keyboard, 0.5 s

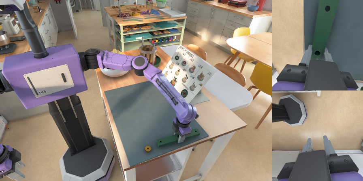R -476 641 270, 7 100 4, 49 0 -87, 38. L 226 743 493, 0 100 1, -29 -1 96, 36. Base. Camera 1674, -1 64 77, 100 1 0

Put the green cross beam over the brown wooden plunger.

L> a51 r100 w7 q14 x36
